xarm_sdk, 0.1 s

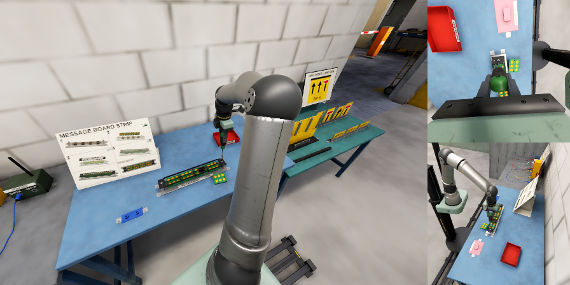R 454 -288 226, -1 -1 -100, -97 25 1, 31. Base. Camera 1 101 713, 61 -44 -66, -59 -81 0
arm.set_servo_cartesian([454.0, -287.8, 226.2, 179.6, -0.7, -104.6])
arm.set_gripper_position(240)
base.move(0.0, 0.0, 0.0)

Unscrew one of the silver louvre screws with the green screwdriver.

arm.set_servo_cartesian([453.3, -288.6, 225.2, 179.6, -0.7, -77.6])
arm.set_gripper_position(167)
base.move(0.1, 0.1, 0.0)
